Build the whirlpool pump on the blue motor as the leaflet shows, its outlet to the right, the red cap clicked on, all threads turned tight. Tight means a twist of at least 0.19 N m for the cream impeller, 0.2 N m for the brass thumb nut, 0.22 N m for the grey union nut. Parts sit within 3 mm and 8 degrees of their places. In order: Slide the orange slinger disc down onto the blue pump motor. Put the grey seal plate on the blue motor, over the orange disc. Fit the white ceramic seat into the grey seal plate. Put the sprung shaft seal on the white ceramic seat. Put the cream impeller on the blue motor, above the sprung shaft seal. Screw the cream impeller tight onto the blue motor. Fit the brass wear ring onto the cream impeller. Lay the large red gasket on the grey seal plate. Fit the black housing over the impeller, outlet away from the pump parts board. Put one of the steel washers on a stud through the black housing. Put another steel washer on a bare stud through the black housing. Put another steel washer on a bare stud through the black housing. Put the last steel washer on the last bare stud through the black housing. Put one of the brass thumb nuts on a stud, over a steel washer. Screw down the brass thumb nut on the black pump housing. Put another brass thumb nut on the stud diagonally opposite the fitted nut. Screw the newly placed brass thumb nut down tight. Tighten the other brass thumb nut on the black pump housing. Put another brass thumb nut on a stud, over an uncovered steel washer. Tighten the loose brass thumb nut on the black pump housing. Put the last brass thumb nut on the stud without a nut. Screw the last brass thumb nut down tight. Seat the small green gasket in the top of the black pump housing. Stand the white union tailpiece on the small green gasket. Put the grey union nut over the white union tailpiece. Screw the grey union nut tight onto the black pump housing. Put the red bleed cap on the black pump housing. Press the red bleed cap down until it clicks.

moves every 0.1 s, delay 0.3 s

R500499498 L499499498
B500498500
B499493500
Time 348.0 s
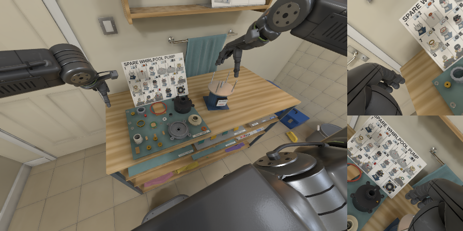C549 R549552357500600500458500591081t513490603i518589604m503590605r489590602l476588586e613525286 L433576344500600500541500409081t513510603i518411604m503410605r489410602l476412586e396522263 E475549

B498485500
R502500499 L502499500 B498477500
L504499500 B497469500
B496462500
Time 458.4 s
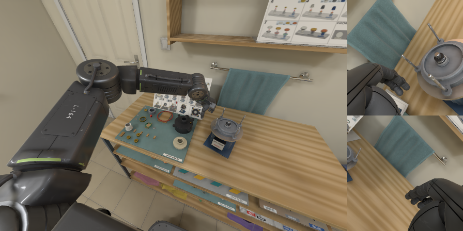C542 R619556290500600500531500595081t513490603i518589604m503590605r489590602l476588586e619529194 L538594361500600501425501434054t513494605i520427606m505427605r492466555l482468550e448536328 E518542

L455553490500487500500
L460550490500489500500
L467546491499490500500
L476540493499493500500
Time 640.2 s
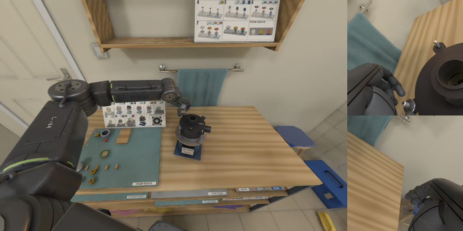C542 R619557290500600500531500595081t513490603i518589604m503590605r489590602l476588586e619530194 L513599368500600500431500427015t514480591i514442592m505464562r492466555l482467549e426548326 E518542

L499491499
hold
hold
hold
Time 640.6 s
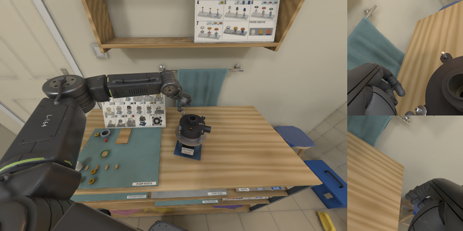C542 R619557290500600500531500595081t513490603i518589604m503590605r489590602l476588586e619530194 L513591368500600500431500427015t514480591i514442592m505464562r492466556l482467550e426544325 E518542

L485498506500497500500
L471497512500493500500
L452498520500489500500
L440500524500486500500
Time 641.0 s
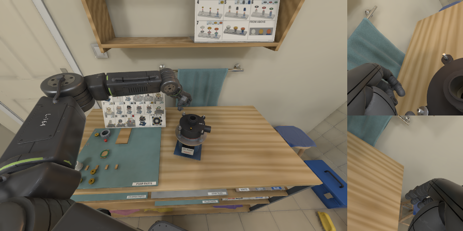C542 R619557290500600500531500595081t513490603i518589604m503590605r489590602l476588586e619530194 L513590368500600500431500427015t514480591i514442592m505464562r492467556l482467550e426543325 E518542

L431503525500484500500
L427505524500483501500e462505480
L425507521500482501500e464503479
L424509518500482501500
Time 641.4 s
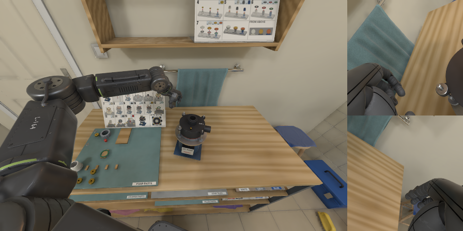C542 R619557290500600500531500595081t513490603i518589604m503590605r489590602l476588586e619530194 L500590375500600500440500420015t514480591i514442592m505464562r492467556l482467550e419544323 E518542

L424511514500482500500
L423513511500482500500
L423514508500482500500
L423515504500482501500
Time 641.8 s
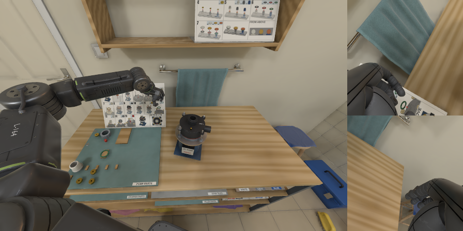C542 R619557290500600500531500595081t513490603i518589604m503590605r489590602l476588586e619530194 L477593381500600500456500410015t514480591i514442592m505464562r492467556l482467550e408546316 E518542

L423517501500483501500
L424519497500483501500
L424521494500483501500
L425522491500483501500
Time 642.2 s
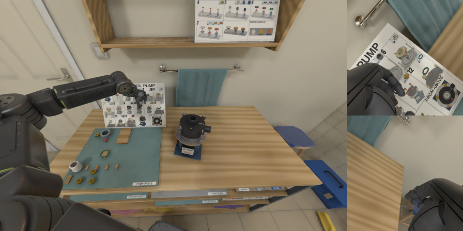C542 R619557290500600500531500595081t513490603i518589604m503590605r489590602l476588586e620530194 L454597384500600500474500404015t514480591i514442592m505464562r492467556l482467550e397549308 E518542

L426523487500483500500
L427524484500483500500
L429525481500483500500
L430527478500483501500
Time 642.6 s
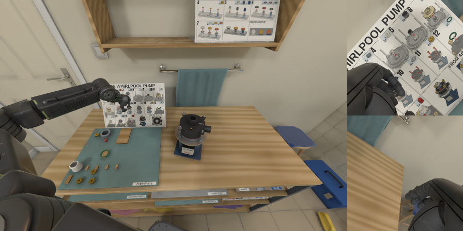C542 R619557290500600500531500595081t513490603i518589604m503590605r489590602l476588586e620530194 L431604383500600500491500400015t514480591i514442592m505464562r492467556l482467550e389552298 E518542

L431528476500483501500
L433530473500484501500
L434531470500484500500
Re500499500 L436532468500484500500e489505469
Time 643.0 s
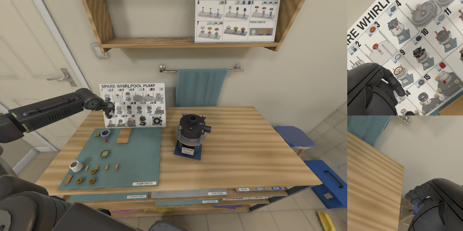C542 R619557290500600500531500595081t513490603i518589604m503590605r489590602l476588586e620530195 L409612378500600500509500400015t514480591i514442592m505464562r492467556l482467550e382555287 E518542

L438533465500484500500
L442533465500484501500
L447533465500485501500
L454531467500487501500
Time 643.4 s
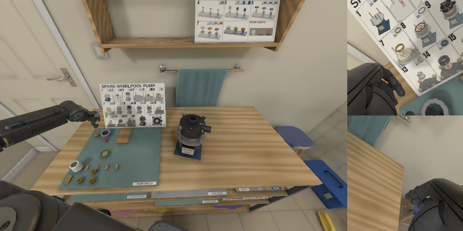C542 R619557290500600500531500595081t513490603i518589604m503590605r489590602l476588586e620530195 L389621369500600500526500404015t514480591i514442592m505464562r492467556l482467550e378556277 E518542

L465530474500491500500
L476527482500494500500
L487520489
hold
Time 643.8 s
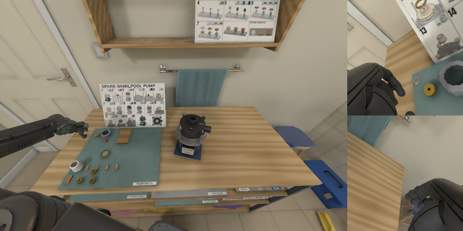C542 R619557290500600500531500595081t513490603i518589604m503590605r489590602l476588586e620530195 L373632359500600500541500409015t514480591i514442592m505464562r492467556l482467550e376557270 E518542

hold
hold
hold
hold
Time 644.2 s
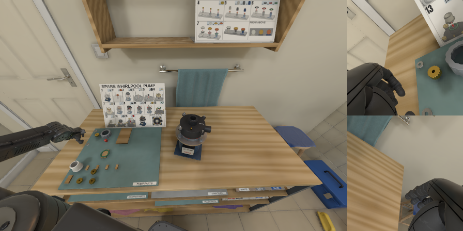C542 R619557290500600500531500595081t513490603i518589604m503590605r489590602l476588586e620530195 L368638356500600500544500410015t514480591i514442592m505464562r492467556l482467550e376557269 E518542

hold
L501499499
hold
L501499499
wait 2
L501509499500499500500
L501519500
L500528500
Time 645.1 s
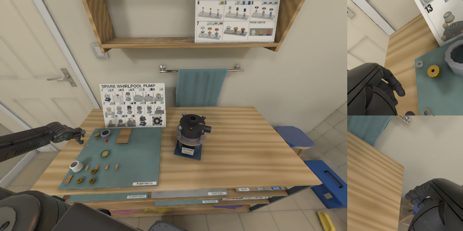C542 R619557290500600500531500595081t513490603i518589604m503590605r489590602l476588586e620530195 L368638356500600500544500410015t514480591i514442592m505464562r492467556l482467550e376557269 E518542

L500530500501499500500
L500527499
L501521499
L501513499
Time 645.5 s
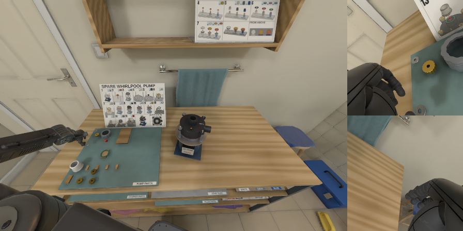C542 R619557290500600500531500595081t513490603i518589604m503590605r489590602l476588586e620530195 L369644356500600499545500411015t514480591i514442592m505464562r492467556l482467550e377557272 E518542

hold
hold
hold
hold
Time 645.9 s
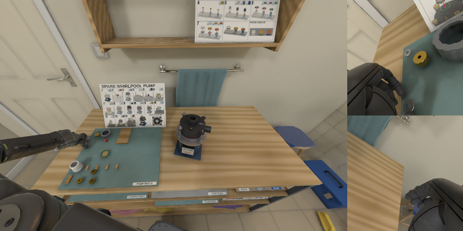C542 R619557290500600500531500595081t513490603i518589604m503590605r489590602l476588586e620530195 L369650356500600500545500411015t514480591i514442592m505464562r492467556l482467550e378558277 E518542

Li499500500
hold
L500500499
Li500499501
hold
hold
L500501499
Li499499501
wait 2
L499500499t500497500i500502501
Lt500495500i500505501
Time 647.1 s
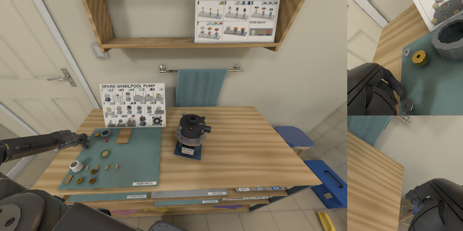C542 R619557290500600500531500595081t513490603i518589604m503590605r489590602l476588586e620530195 L369651356500600500546500411015t514480591i514442591m505464562r492467556l482467550e378558278 E518542

hold
L500501498i501505500
Li501505500
Li501505500
L500500499t500498500i500505500
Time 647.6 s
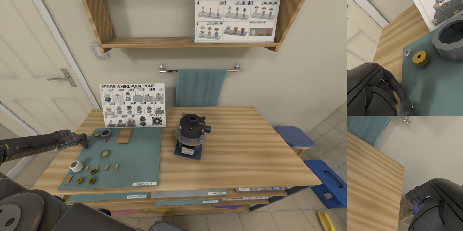C542 R619557290500600500531500595081t513490603i518589604m503590605r489590602l476588586e620530195 L369651356500600500546500411009t514475591i514445592m505464562r492467556l482467550e378558278 E518542

Lt501500499i500501499r500500499
Lt501497498i500503498m500500498r500500498l500500498
Lm500500497r500500497
Lt501495498i501504499
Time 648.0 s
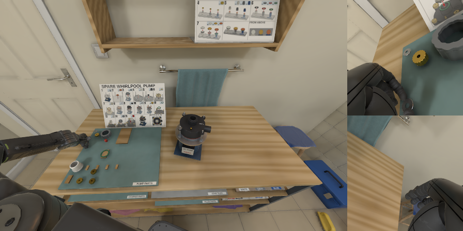C542 R619557290500600500531500595081t513490603i518589604m503590605r489590602l476588586e620530195 L369651356500600500546500411007t514475591i515449592m505464562r492467556l482467550e378558278 E518542

Lm500500497r500500497l500500498
Lm500500497
Lr500500498l500500498
Lm500500497r500500498l500499498
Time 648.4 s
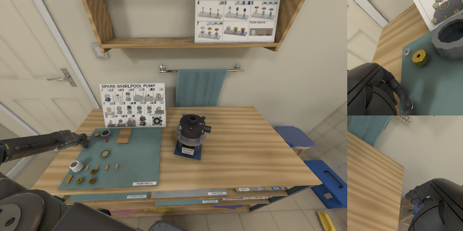C542 R619557290500600500531500595081t513490603i518589604m503590605r489590602l476588586e620530195 L369651356500600500546500411007t514475590i515449591m505464559r492467553l482467548e378558278 E518542

hold
hold
Lm500499499r500499499l500499499
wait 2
L502491500500501500500
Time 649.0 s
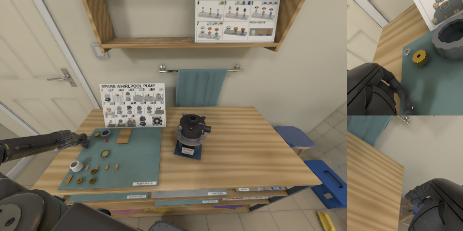C542 R619557290500600500531500595081t513490603i518589604m503590605r489590602l476588586e620530195 L369651356500600500546500411007t515475591i515449591m505463555r492466550l482465544e378558278 E518542

L506481502r500499499
L516469509500504500500
L529462516500506500500
L542459523500509500500i500505498
L552460528500511500500t500496499
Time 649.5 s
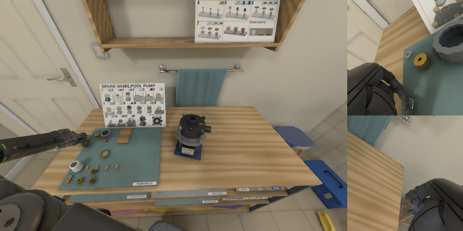C542 R619557290500600500531500595081t513490603i518589604m503590605r489590602l476588586e620530195 L370648356500600500545500411007t515475590i515449592m505462554r492465549l482465544e378558277 E518542

L558461529500512500500
L561462528500513500500
L564462526500513499500
L565463523500514499500
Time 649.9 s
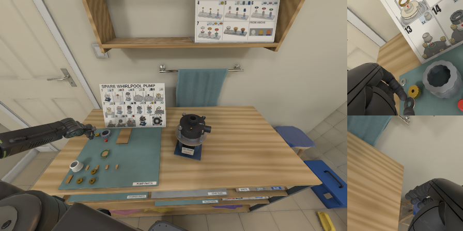C542 R619557290500600500531500595081t513490603i518589604m503590605r489590602l476588586e620530195 L382636363499600500537500407006t515475590i515449592m505462554r492465549l482465544e378557276 E518542

L567464521500514499500
L568465518500514500500
L569466515500514500500
L570467512500514500500
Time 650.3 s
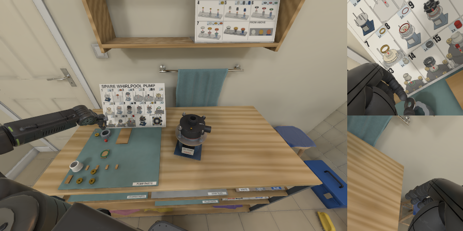C542 R619557290500600500531500595081t513490603i518589604m503590605r489590602l476588586e620530195 L401625371500600500523500403006t515475591i515450592m505462554r492465549l482465544e380556281 E518542

L571468509500514500500
L572469507500514500500
L572470503500514500500
L573471500500514499500
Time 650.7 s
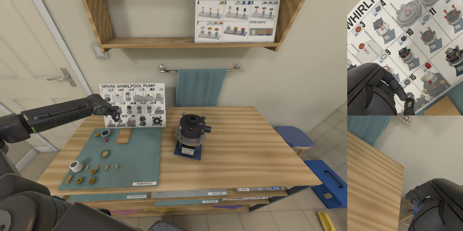C542 R619557290500600500531500595081t513490603i518589604m503590605r489590602l476588586e620530195 L422615376500600500509500400006t515475591i515450592m505462554r492465549l482465544e383555290 E518542

L574472496500514499500e525490531
L574474493500515499500e527488531
L574476490500515500500e529488531
L573477487500515500500e531488530
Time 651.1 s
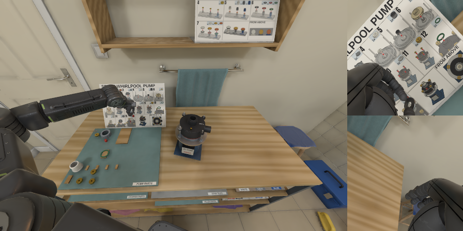C542 R619557290500600500531500595081t513490603i518589604m503590605r489590602l476588586e620530194 L444606378499600500494500400006t515475591i515450592m505462554r492465549l482465544e389553299 E518542

L573478483500515500500e533488529
L573479479500515499500e536485528
L572481475500515499500e537484526
L570482472500516499500
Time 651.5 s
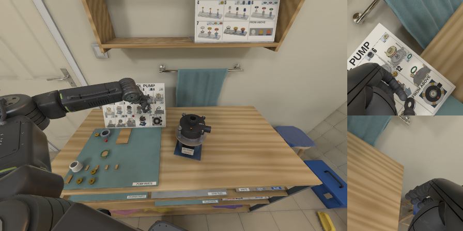C542 R619557290500600500531500595081t513490603i518589604m503590605r489590602l476588586e620530194 L467598375499600500478500402006t515475591i515450592m505462554r492465549l482465544e398550309 E518542

L569484468500516500500
L568486465500516500500
L567487462500516500500e543489520
L565489458500516499500e542489517
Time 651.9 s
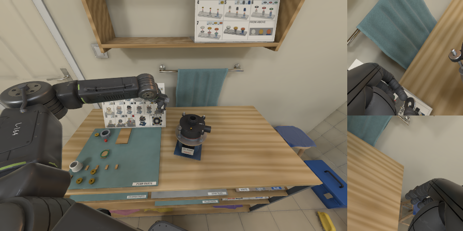C542 R619557290500600500531500595081t513490603i518589604m503590605r489590602l476588586e619530194 L489592368500600500463500407006t515475591i515450592m505462554r492465549l482465544e409545317 E518542

L563491455500516499500e543488515
L560493453500516499500
L554495453499515499500
L546497456499513499500
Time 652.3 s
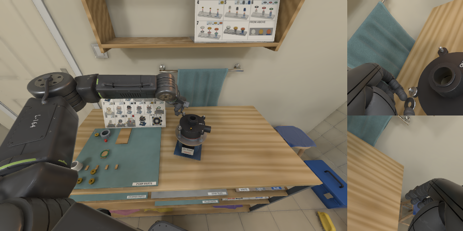C542 R619557290500600500531500595081t513490603i518589604m503590605r489590602l476588586e619530194 L510589356499600500448500415006t515475591i515450592m505462554r492465549l482465544e421542323 E518542

L535505464499511500500
L524511474500508500500
L513512485
hold
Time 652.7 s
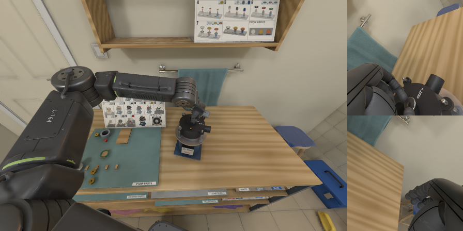C542 R619557290500600500531500595081t513490603i518589604m503590605r489590602l476588586e619530194 L527587343500600500435500424006t515475591i515450592m505462554r492465549l482465544e434539327 E518542

L501503497
hold
hold
hold
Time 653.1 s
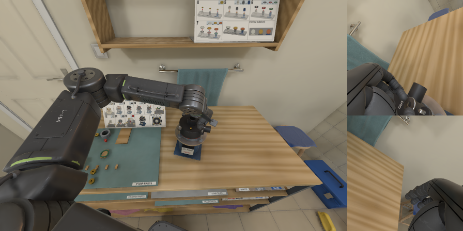C542 R619557290500600500531500595081t513490603i518589604m503590605r489590602l476588586e619530194 L532590338499600500431500427006t515475591i515450592m505462554r492465549l482465544e440541328 E518542

hold
hold
L497500499
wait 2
L498499500
hold
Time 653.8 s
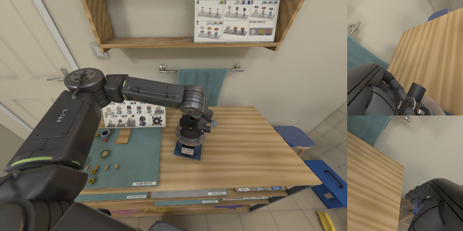C542 R619557290500600500531500595081t513490603i518589604m503590605r489590602l476588586e619530194 L532591338499600500431500427006t515475591i515450592m505462554r492465549l482465544e440541328 E518542

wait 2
L498500499
L498502499
L498504499
L498505500
L498506500500500499500
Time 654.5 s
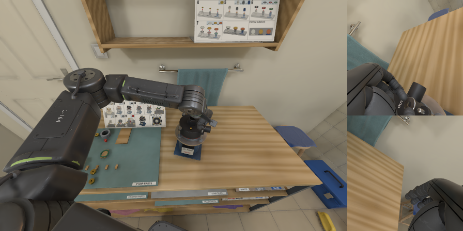C542 R619557290500600500531500595081t513490603i518589604m503590605r489590602l476588586e619530194 L531591338499600500431500427006t515475591i515450592m505462554r492465549l482465544e440541328 E518542

L498506500t499496499i501505497
L498506500
L498506500
L498506500t501495498i500503499
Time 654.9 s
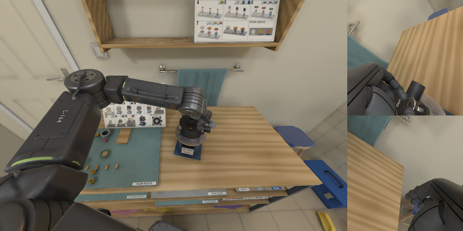C542 R619557290500600500531500595081t513490603i518589604m503590605r489590602l476588586e619530194 L531592338500600500431500427006t515475591i515450592m505462554r492465549l482465544e439542328 E518542

L498506500i500502501
L498506499t501500501i500499503m500501508r500501507l501502506
L499504499t500497501i500502502
L499502499t500497501i500503501
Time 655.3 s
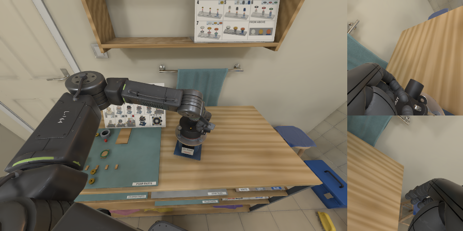C542 R619557290500600500531500595081t513490603i518589604m503590605r489590602l476588586e619530194 L531594338500600500431500427000t514471590i516454589m505462554r492465549l482465544e439543328 E518542

Lt500496501
Lt500496500
Lt500498500
Lt501498498i501504498r500500499
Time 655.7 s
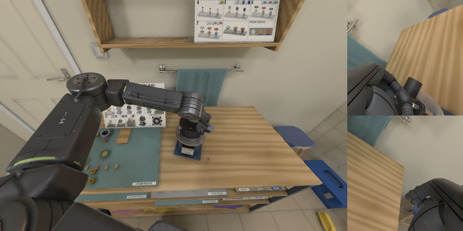C542 R619557290500600500531500595081t513490603i518589604m503590605r489590602l476588586e619530194 L531596338500600500431500427000t514468590i516455592m505464562r492466555l482467550e439544329 E518542

L499497499t501497498i501505497m500500499l500500499
L500489498500499500500t500502499i500499498
L505482495500497500500t499509501i498490500m500499500l500501500
L516481486500492500500t499513501i498485500m500500501r500500501l500500501e524482500
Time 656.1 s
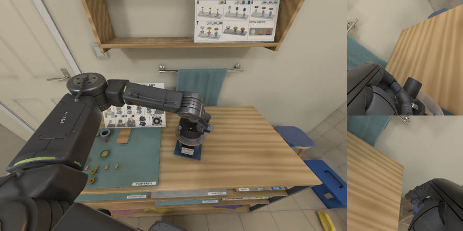C542 R619557290500600500531500595081t513490603i518589604m503590605r489590602l476588586e619530194 L531596338500600500431500427000t515466591i516456592m505464562r492466555l482467550e439544329 E518542

L529487477500487500500t499512502i498486501l500500501e543474499
L539496469500483500500i499492500e561467495
L543506467500481500500t500503499e570465489
L537522471501483500500e566475487
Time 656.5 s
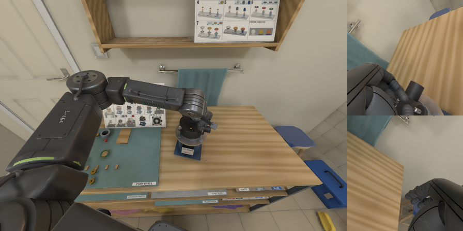C542 R619557290500600500531500595081t513490603i518589604m503590605r489590602l476588586e619530194 L533592337500600500433500425004t514473591i515449591m505463562r492466555l482467550e441542329 E518542

L527538478501487500500e557486487
L515551487501492500500e542504493
L506558494e528519499
L501561498e519536504
